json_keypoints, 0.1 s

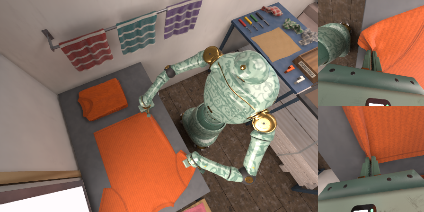R 558 -234 804, 0 0 -100, 100 0 0, 6. L 459 242 804, -1 1 -100, 100 0 -1, 4. Base. Camera 681 187 1996, -18 -32 -93, -89 46 1
{"right": {"points": [558.0, -234.5, 924.5, 545.2, -234.2, 804.5, 570.8, -234.1, 804.5]}, "left": {"points": [460.0, 240.9, 924.4, 471.1, 241.7, 804.3, 447.0, 241.7, 804.5]}, "base": [0.0, 0.0, 0.000]}

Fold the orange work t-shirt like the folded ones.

{"right": {"points": [538.5, -234.4, 927.9, 526.2, -234.1, 808.0, 548.5, -234.1, 807.8]}, "left": {"points": [439.2, 241.0, 927.3, 450.6, 241.9, 807.2, 425.4, 241.9, 807.4]}, "base": [-0.1, -0.1, 0.000]}
